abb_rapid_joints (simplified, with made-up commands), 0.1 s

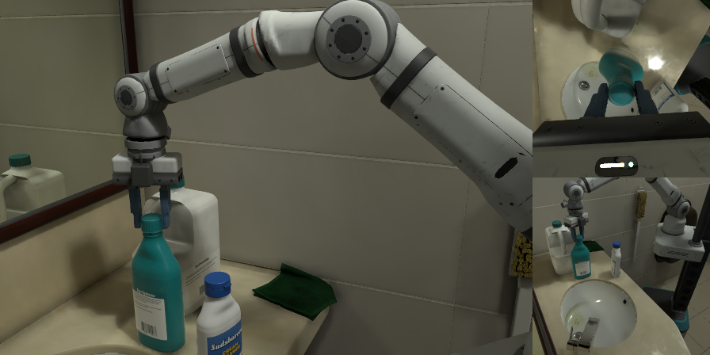R joints -43 45 64 0 70 -113, 551 461 250, 1 0 -100, -40 -92 0, 38. Torso joints 587. Camera -281 557 572, 90 -34 -29, -36 -93 -1
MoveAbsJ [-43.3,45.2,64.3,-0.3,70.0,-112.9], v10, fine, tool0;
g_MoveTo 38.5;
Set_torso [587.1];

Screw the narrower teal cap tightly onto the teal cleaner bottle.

MoveAbsJ [-43.3,45.3,64.6,-0.3,69.6,-112.9], v30, fine, tool0;
g_MoveTo 29.3;
